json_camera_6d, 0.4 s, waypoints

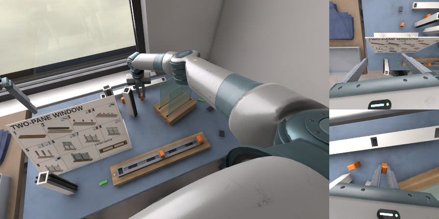R -142 -86 1005, 0 59 81, 99 -9 6, 18. L -495 28 515, 0 59 81, 86 -41 30, 128. Base. Head -30 54. Camera 809, 0 -59 -81
{"right": {"position": [-0.142, -0.086, 1.005], "rotation": [-0.106, -0.806, 0.583, 0.994, -0.086, 0.062], "gripper": 0.018}, "left": {"position": [-0.495, 0.028, 0.515], "rotation": [-0.502, -0.701, 0.507, 0.865, -0.406, 0.295], "gripper": 0.128}, "base": [0.000, 0.000, 0.000], "head": [-0.525, 0.942]}

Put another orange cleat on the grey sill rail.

{"right": {"position": [-0.129, -0.091, 0.934], "rotation": [-0.123, -0.802, 0.584, 0.992, -0.100, 0.072], "gripper": 0.000}, "left": {"position": [-0.495, 0.028, 0.515], "rotation": [-0.502, -0.701, 0.506, 0.865, -0.405, 0.296], "gripper": 0.128}, "base": [0.000, 0.000, 0.000], "head": [-0.525, 0.942]}
